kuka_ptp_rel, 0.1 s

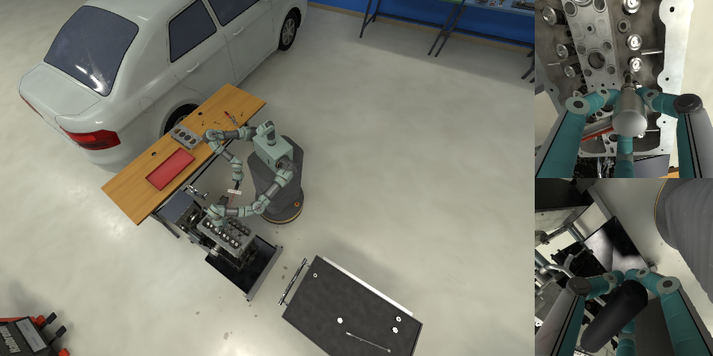R joints 123 13 -126 137 100 -63 4, 353 -64 911, 19 -1 -98, -66 74 -13, 7, tips 0 -8 146, 9 5 146, -10 13 148. L joints 84 17 -59 57 111 -137 -57, 664 191 976, 13 8 -99, 76 64 15, 15, tips 0 24 145, 12 -4 146, -9 -3 145. Torso joints 321. Base. Camera 608 860 2515, -25 -43 -87, -78 62 -9

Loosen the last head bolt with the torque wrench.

R: PTP_REL {A1 0.08, A2 1.05, A3 -0.49, A4 -0.41, A5 0.08, A6 -0.30, A7 -2.45}
R: GRIP(2.7)
R: SET_middle({middle_x 1.4, middle_y 0.0, middle_z 0.3})
L: PTP_REL {A1 -0.08, A2 0.16, A3 -0.05, A4 0.44, A5 -0.27, A6 0.47, A7 1.11}
L: GRIP(26.4)
SET_base({forward -0.3, left 0.2, turn_left 0.03})
